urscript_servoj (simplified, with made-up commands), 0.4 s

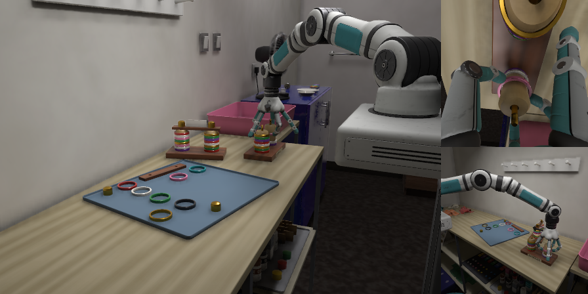R joints 47 69 49 0 63 -5, 553 -522 71, -1 1 -100, 74 -67 -2, 54, tips 0 -37 138, 105 -34 136, 20 28 135, -20 27 135, -102 -33 138. Torso joints 741. Base. Camera 36 965 443, 43 -86 -27, -89 -45 0
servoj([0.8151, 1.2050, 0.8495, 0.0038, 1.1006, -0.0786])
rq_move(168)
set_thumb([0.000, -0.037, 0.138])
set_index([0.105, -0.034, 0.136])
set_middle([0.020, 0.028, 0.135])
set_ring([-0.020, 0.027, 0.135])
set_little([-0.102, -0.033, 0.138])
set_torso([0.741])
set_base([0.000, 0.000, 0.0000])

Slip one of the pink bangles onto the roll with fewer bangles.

servoj([0.8139, 1.2459, 0.8368, 0.0011, 1.0665, -0.0761])
rq_move(192)
set_thumb([0.000, -0.033, 0.136])
set_index([0.105, -0.035, 0.136])
set_middle([0.019, 0.024, 0.133])
set_ring([-0.020, 0.026, 0.134])
set_little([-0.101, -0.033, 0.139])
set_base([0.000, 0.000, 0.0001])
